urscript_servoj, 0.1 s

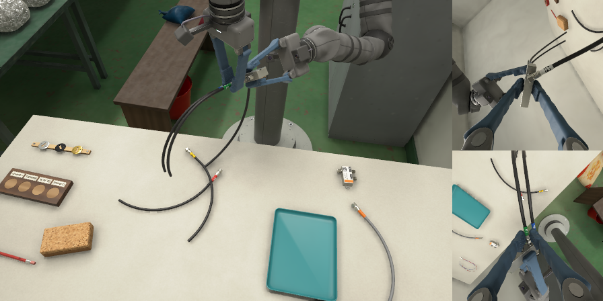R joints 89 7 -61 49 129 -143 -44, 666 -79 278, -4 3 -100, -65 -76 0, 10. L joints 28 16 -37 108 25 -26 70, 642 -41 280, 75 -64 12, 48 42 -77, 16. Camera 1228 13 753, -61 -13 -78, -16 99 -4
servoj([1.5505, 0.1198, -1.0720, 0.8486, 2.2486, -2.5012, -0.7688]) # right
rq_move(235) # right
servoj([0.4899, 0.2843, -0.6392, 1.8842, 0.4345, -0.4478, 1.2254]) # left
rq_move(221) # left

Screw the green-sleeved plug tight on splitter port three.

rq_move(240) # right
servoj([0.4947, 0.2932, -0.6542, 1.8852, 0.3957, -0.4309, 1.1845]) # left
rq_move(255) # left
